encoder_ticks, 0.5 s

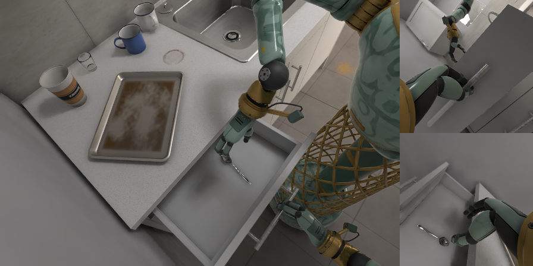R joints 116 21 60 111 -113 -50 80, 420 -14 939, 0 0 -100, 93 38 0, 52, tips 12 7 104, 18 71 105, 3 71 105. L joints 59 56 44 93 -112 66 -12, 328 132 796, 48 -63 -61, -38 49 -79, 0, tips 13 -39 103, 18 -44 104, 4 -42 103. Torso joints 678. Camera 495 209 1442, 1 -49 -87, -97 20 -12
3373,2287,2730,3310,757,1482,2963,52,12,7,104,18,71,105,3,71,105,2715,2683,2545,3102,776,2800,1910,0,13,-39,103,18,-44,104,4,-42,103,678

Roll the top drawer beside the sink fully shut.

3371,2290,2728,3309,756,1485,2961,51,13,7,104,18,71,106,3,71,105,2727,2615,2578,3092,838,2751,1888,0,17,-60,92,16,-26,94,4,-37,100,678
